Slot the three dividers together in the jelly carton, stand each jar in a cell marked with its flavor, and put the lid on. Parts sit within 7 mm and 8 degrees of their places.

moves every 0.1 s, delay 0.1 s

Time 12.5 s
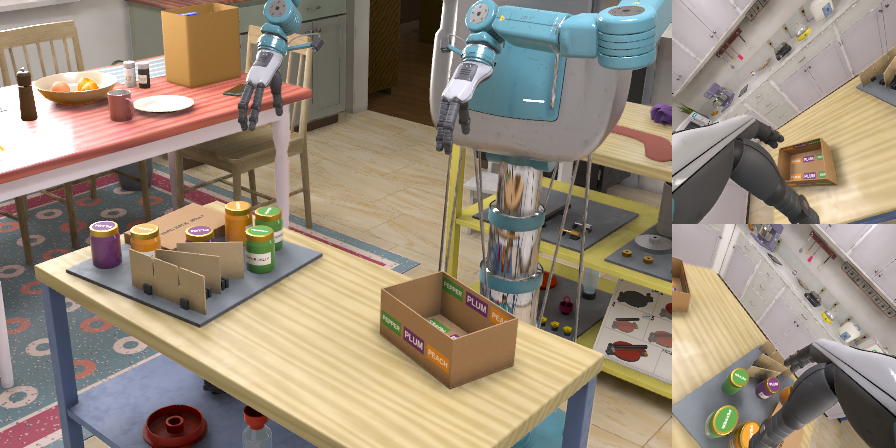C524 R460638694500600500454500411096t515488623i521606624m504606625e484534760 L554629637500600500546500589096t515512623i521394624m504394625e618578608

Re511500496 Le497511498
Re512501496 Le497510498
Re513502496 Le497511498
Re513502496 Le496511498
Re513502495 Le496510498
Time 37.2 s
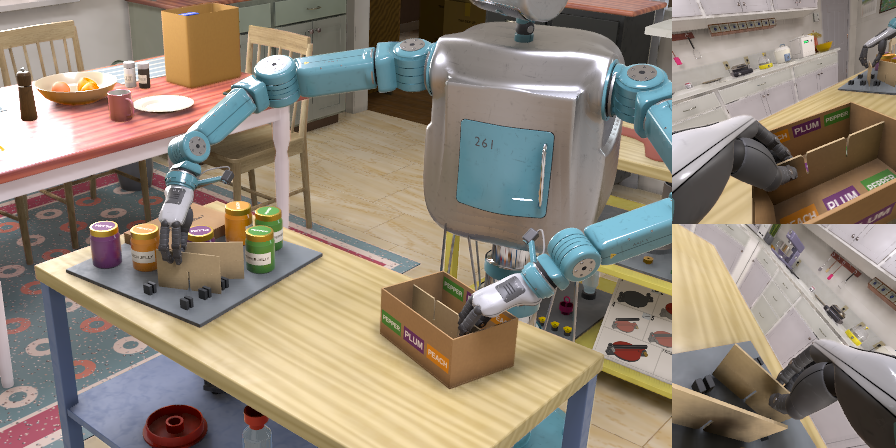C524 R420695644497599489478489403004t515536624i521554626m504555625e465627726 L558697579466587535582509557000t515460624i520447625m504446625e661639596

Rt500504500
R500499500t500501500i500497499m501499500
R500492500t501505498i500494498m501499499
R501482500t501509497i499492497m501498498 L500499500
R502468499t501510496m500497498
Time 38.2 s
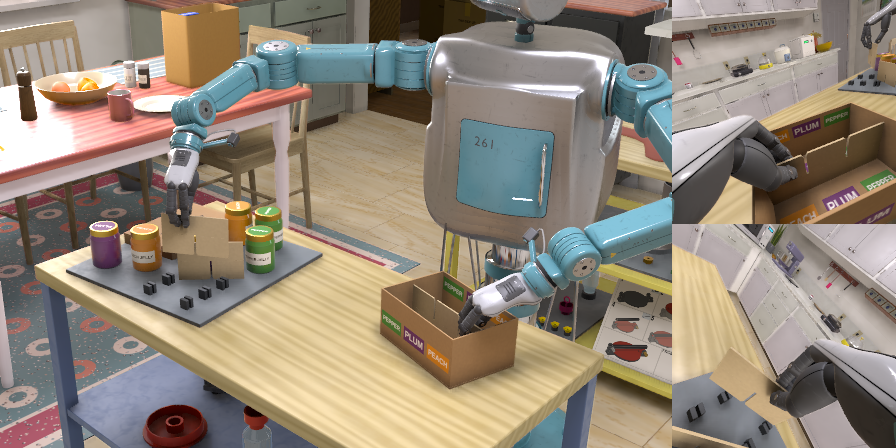C524 R428671641497599489483489402000t515537624i521550626m504552625e465617732 L558697579466587535582509557000t515460624i520447625m504446625e661639596

R548489482500491500500
R551496481500490500500
R552500479500490501500e499496492
R552501479500490501500e499496489
R552501480500490500500e499497487
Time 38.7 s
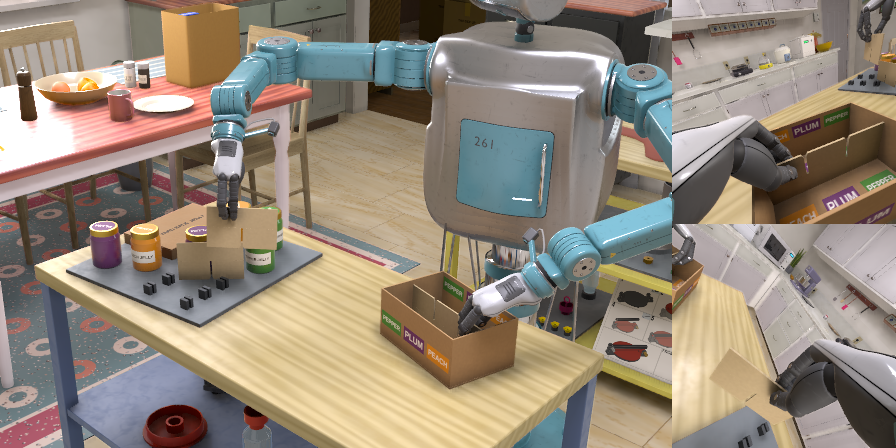C524 R454667630497599489500489401000t515537624i521550626m504552625e465615730 L558697579466587535582509557000t515460624i520447625m504446625e661639596

R551502481500491500500
R551502480500491500500
R552502480500490500500
R552501480499490501500
R552501480499490501500e502496471
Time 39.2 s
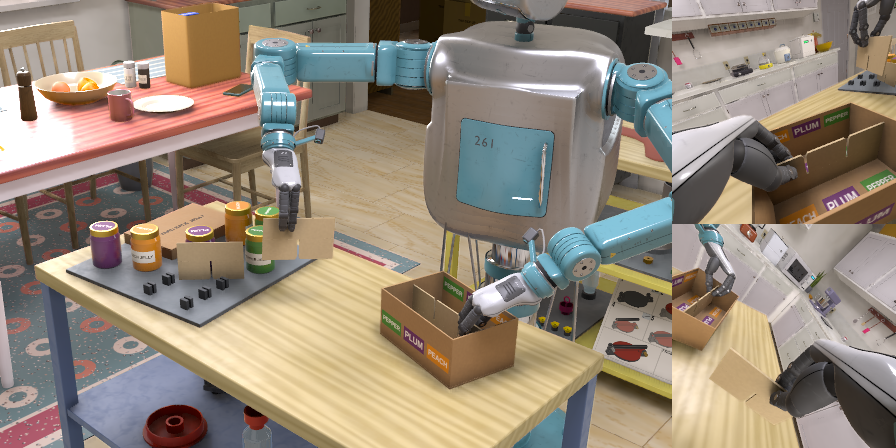C524 R483668620498599488518489402000t515537624i521550626m504552625e465615718 L558697579466587535582509557000t515460624i520447625m504446625e660638596

R551501480500490501500
R551501480500491501500
R552501481500491500500
R552501481500490500500t502511497i499493498
R551501480499490501500e513498462
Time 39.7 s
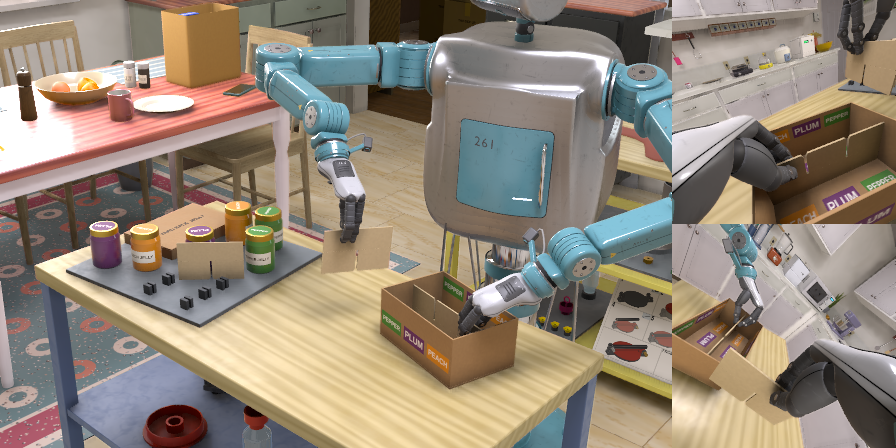C524 R511668609499599488535489407000t515537624i521550626m504552625e469615698 L558697579466587535582509557000t515460624i520447625m504446625e661639596

R551501480499491501500e516497461
R550501481500491501500e518499463
R546501482500491500500e520501465
R535501487500493500500e517500473 L500500501
R523501492500496500500
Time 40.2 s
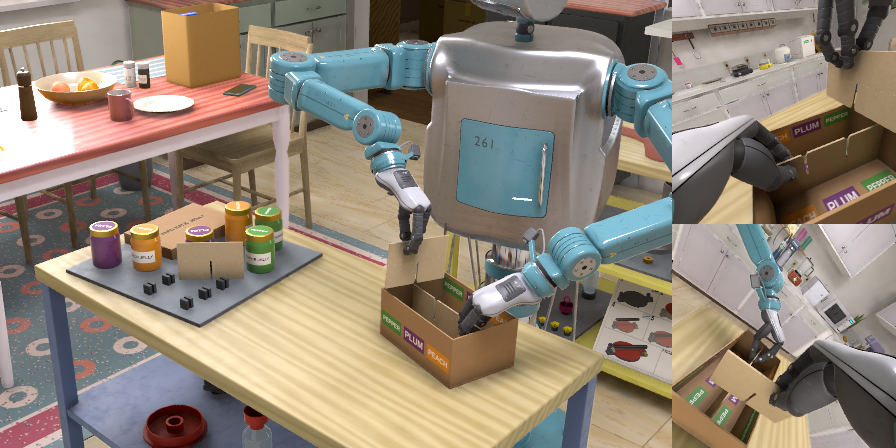C524 R537669599499599487551490415000t515537624i521549625m504552625e479614679 L558697579466587535582509557000t515460624i520447625m504446625e661639596

R510500496499498500500
R503500498
hold
hold
hold
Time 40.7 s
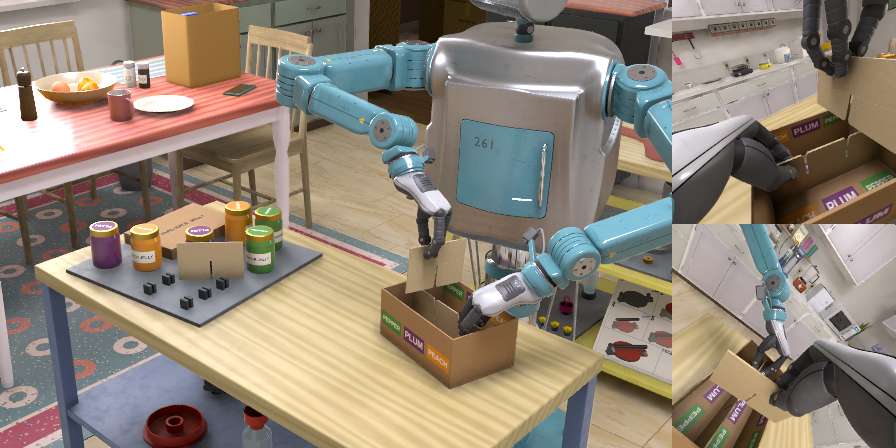C524 R541669598499599487553489416000t515537624i521549625m504552625e480614677 L558697579466587535582509557000t515460624i520447625m504446625e661639596

R500500500501501500500
R500501499502502500500
R500502498502503500500i500495498m500497499
R500503497502504500500
R500503497502504500500
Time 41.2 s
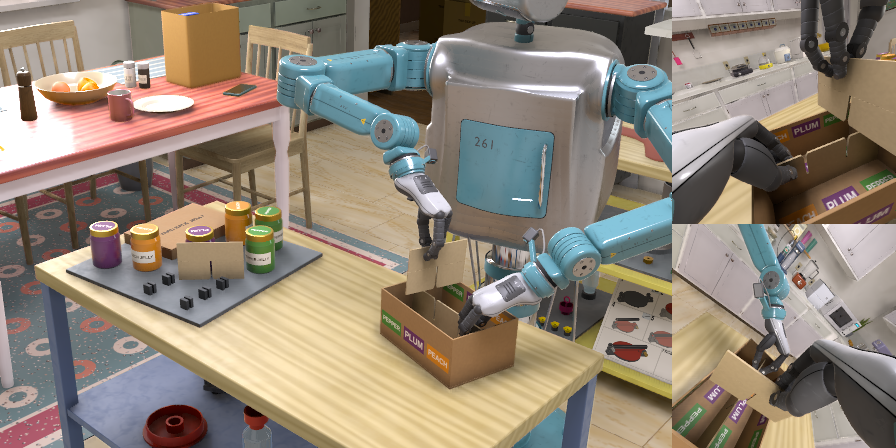C524 R541670597499599490550492414000t515537625i521549625m504552625e481614676 L558697579466587535582509557000t515460624i520447625m504446625e661639596

R501503497502504500500
R501503498502503500500
R500503498502502500500
R500504499
R500505500t503512496i499497499
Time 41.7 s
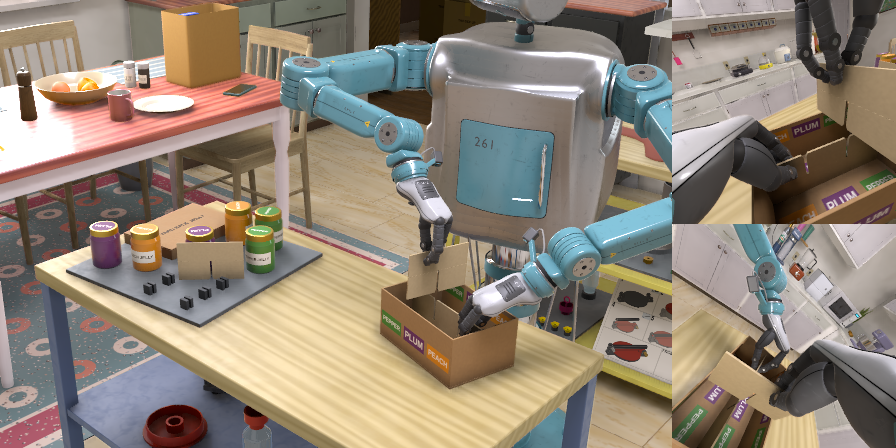C524 R541672596499600493545495411000t515537625i522549625m504552625e483615674 L558697579466587535582509557000t515460624i520447625m504446625e661639596

R502505502
R504504503500501499500
R502505501502501497500
R498506498502500496500
R497507498502500497500
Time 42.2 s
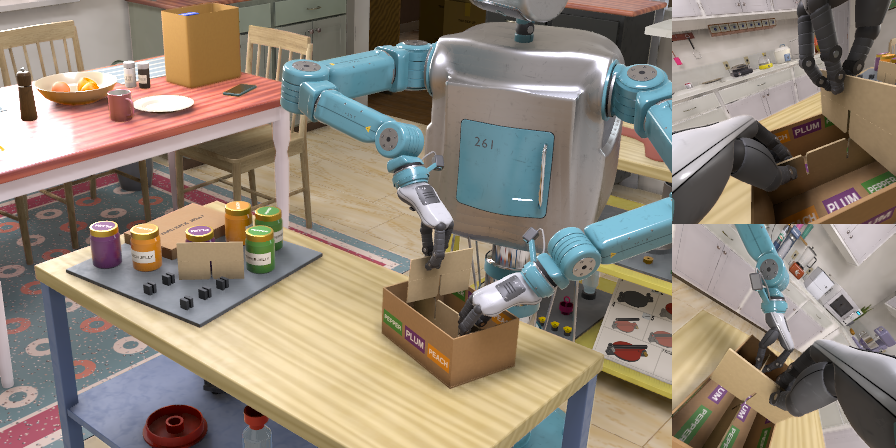C524 R542674596502600495545495411000t516537624i521550625m504552625e482617674 L558697579466587535582509557000t515460624i520447625m504446625e661639596

R497507499
R498507499501500499500
R498506499
R499504499
hold
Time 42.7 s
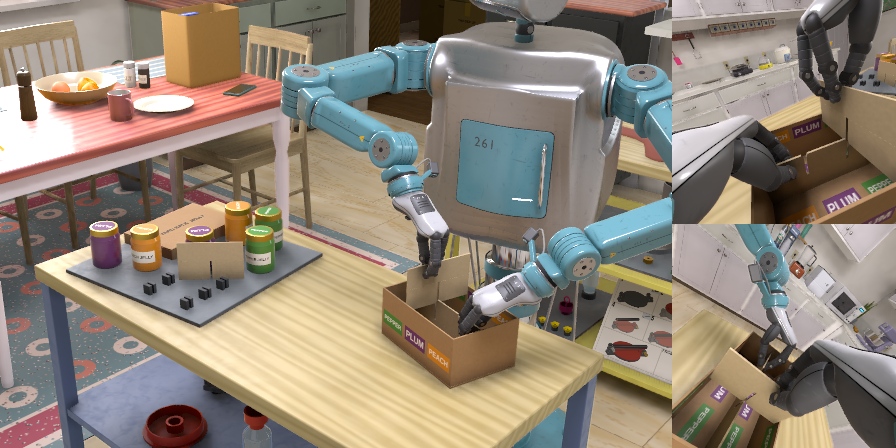C524 R541678596504600497545495411000t516537624i521550625m504552625e482619674 L558697579466587535582509557000t515460624i520447625m504446625e661639596

hold
hold
R500501501499499501500t503519492i499490496m500495497
R500503501t504528487i498484493m501492496
R500509501499499501500t504529486i498483492m501491495
R500515501t505530486m501490495
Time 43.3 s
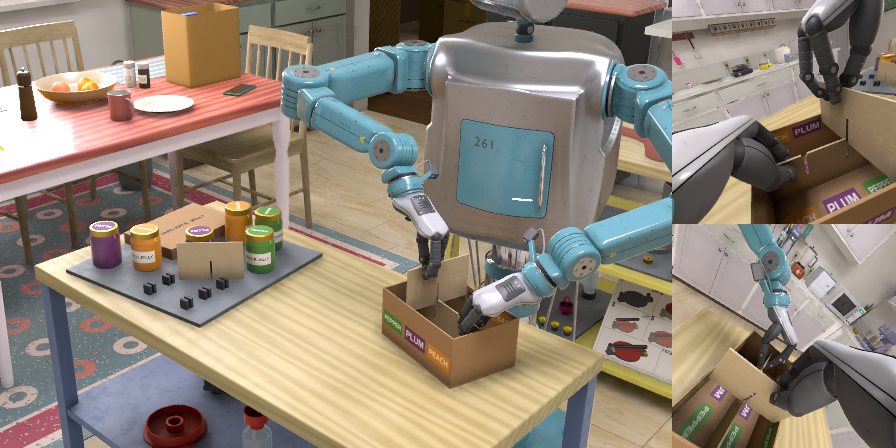C524 R541679596503600495546495411000t515538624i522549625m504552625e482620674 L558697579466587535582509557000t515460624i520447625m504446625e661639596

R501519501500500501500
R500519500i498482492e503507498
R500515500e502506499
R500511500e501505499
R501508500
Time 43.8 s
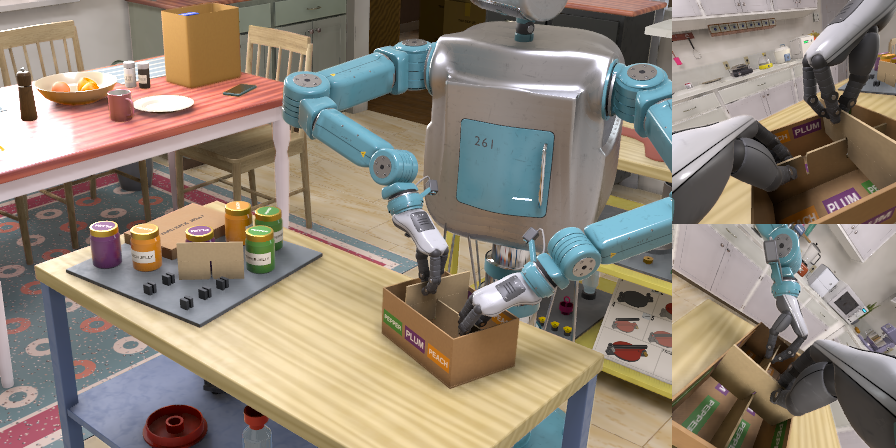C524 R541687596502600495546495411000t516539624i521551626m505551625e483624674 L558697579466587535582509557000t515460624i520447625m504446625e661639596

R500506500
R500504500
hold
hold
R500505500500499500500t504527487
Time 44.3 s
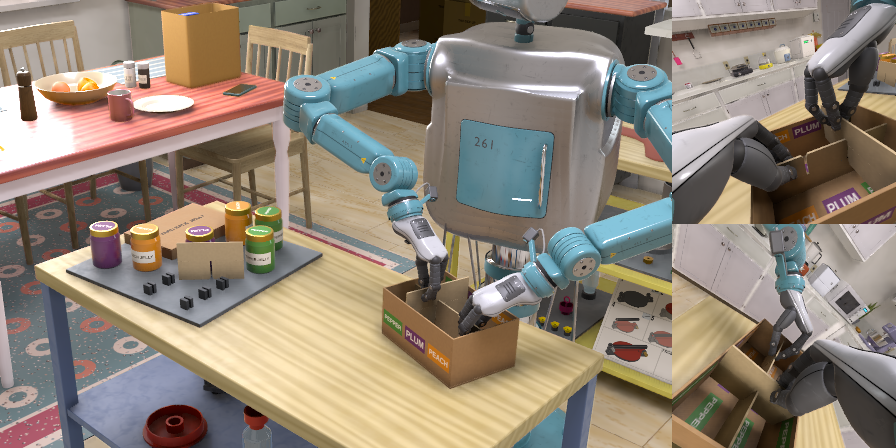C524 R541689596502600495546495411000t516539624i521550626m505552625e483625674 L558697579466587535582509557000t515460624i520447625m504446625e661639596

R500509501500498500500t504526488i498483492
R500515501t504525489i498484493m500491495
R501519500t503524489
R501517500i496486494
R500512501
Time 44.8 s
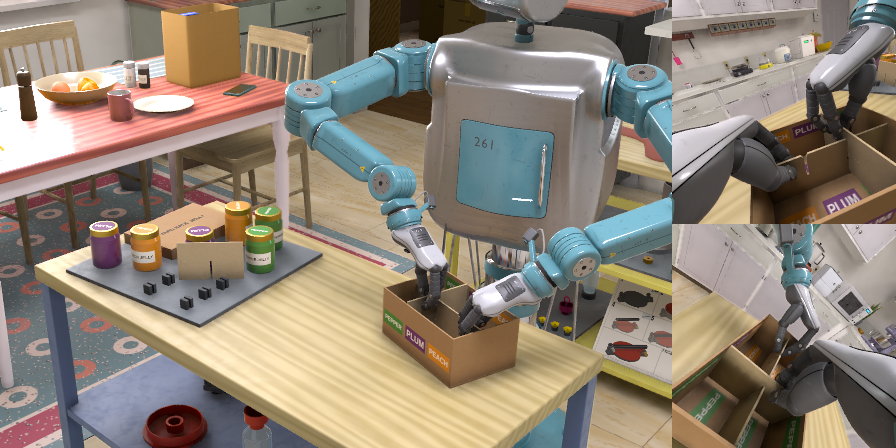C524 R541696596502600495548495412000t516539624i525549625m505552625e484629673 L558697579466587535582509557000t515460624i520447625m504446625e661639596

R499506500t503524490m500491496
R499504500i502484493m500492496 L500500500
hold
hold
Rt504523490i498487495
